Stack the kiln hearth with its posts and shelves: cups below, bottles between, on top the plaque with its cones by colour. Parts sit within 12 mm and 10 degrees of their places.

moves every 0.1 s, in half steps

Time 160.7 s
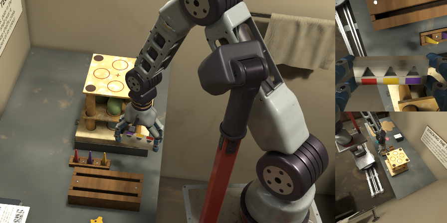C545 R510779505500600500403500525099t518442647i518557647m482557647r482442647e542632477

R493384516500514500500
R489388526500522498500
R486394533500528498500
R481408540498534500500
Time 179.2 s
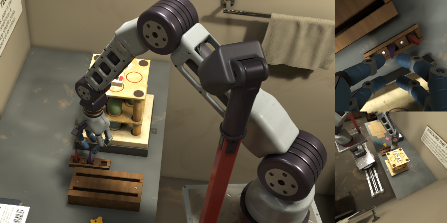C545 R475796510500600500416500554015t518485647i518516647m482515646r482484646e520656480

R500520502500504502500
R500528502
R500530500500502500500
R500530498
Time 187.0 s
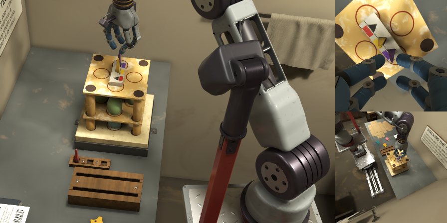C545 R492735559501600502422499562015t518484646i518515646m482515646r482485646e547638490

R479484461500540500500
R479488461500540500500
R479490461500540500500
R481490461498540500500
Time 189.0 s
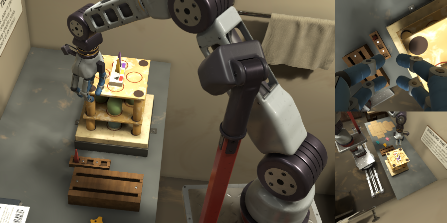C545 R471751518501600500553499584015t518484646i518515646m482515646r482485646e535635473

R481560461500540502500
R479564461500540502500
R481572461498540500500
R481580463498540500500
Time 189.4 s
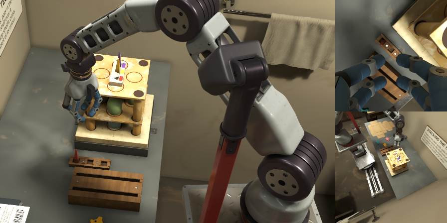C545 R467763512501600500573499569015t518484646i518515646m482515646r482485646e529641472

R481594465500538500500
R484604466500534502500
R487608474500526502500
R492604481500518502500
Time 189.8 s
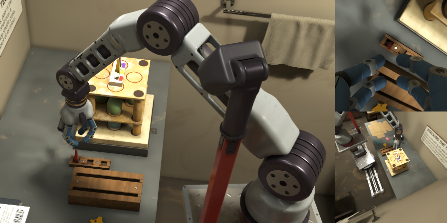C545 R463786505501600500588500548015t518484646i518515646m482515646r482485646e519651473

R496584491
R499558496500504500500
R500528500
hold
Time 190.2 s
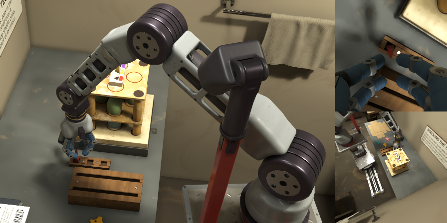C545 R463796504501600500589499545015t518484646i518515646m482515646r482485646e514660475

hold
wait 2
R498510498500502500500
R498522498500504502500
R498530498
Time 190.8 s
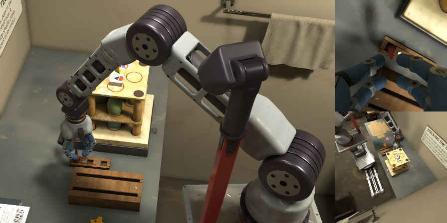C545 R463797504500600500590500545015t518484646i518515646m482515646r482485646e514661475

R500532500500502500500
R500530500
R500526500
R502516500
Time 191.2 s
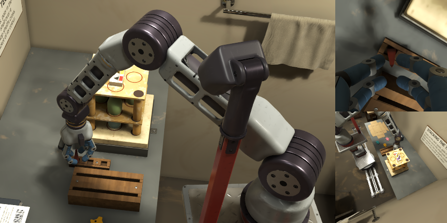C545 R463804503500600500590500543015t518484646i518515646m482515646r482485646e512665476

R500508500t500501500i500499500m500499500r500501500
R500500500500502500500t500505500i500495500m500496500r500504500
hold
Rt500505500i500495500m500496500r500504500
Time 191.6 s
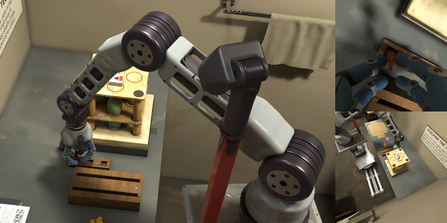C545 R463805503500600500590500543008t518488647i518512647m482513646r482488646e512666476

Rt501500500i500499500m500496500r500504500
Rm500496501r500504501
Rm500496500r500504500
Rm500495500r500505500
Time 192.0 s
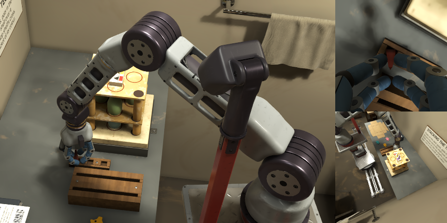C545 R463805503500600500590500543008t519488647i518512647m482508647r482492647e512666476

Rt499503499i500495498m500497498r500503498
hold
R500498500t500504499
R500492500m500498499r500502499
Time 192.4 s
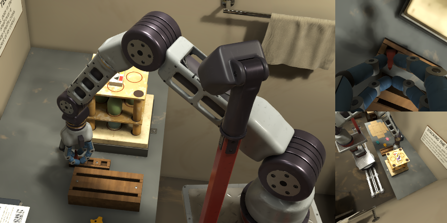C545 R463805503500600500590500543006t518489647i518511647m482507646r482493646e512666476

R500478500
R500460500
R500432500
R500408500
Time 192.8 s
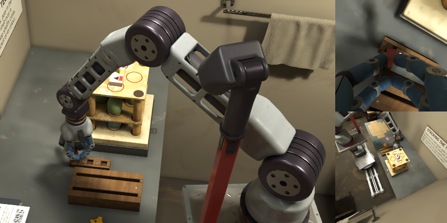C545 R463797503500600500590500543006t519489647i518511647m482507646r482493646e514660475

R500390500
R500388500
R502386502
R503386504
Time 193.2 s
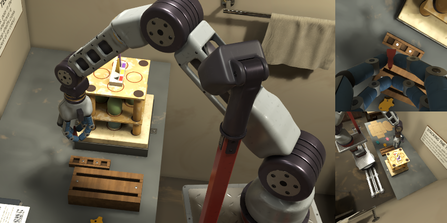C545 R463774504500600500590500543006t519489647i518511647m482507646r482493646e522646470

R508386511
R516390521
R529400537
R542412553
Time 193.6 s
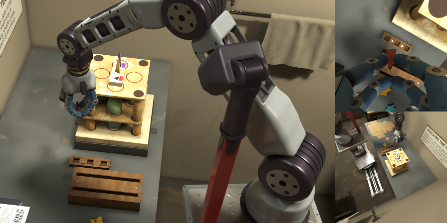C545 R466752508500600500590500543006t519489647i518511647m482507646r482493646e532635468

R553432568
R561446578500498500500
R566462583
R568470585
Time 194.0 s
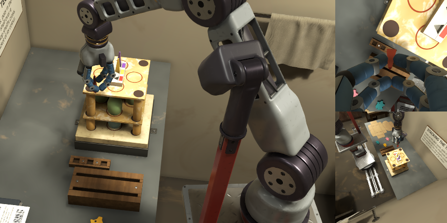C545 R476741520499600500590501543006t519489647i518511647m482507646r482493646e542629472

R566484583
R561492576500498500500
R545508555
R526520532
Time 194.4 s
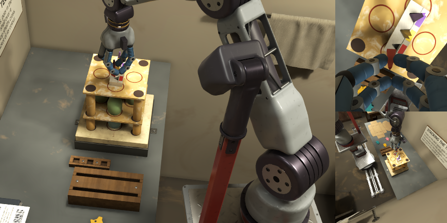C545 R490738538499600499590501544006t519489647i518511647m482507646r482493646e548629479

R510518512
R503508506
hold
hold
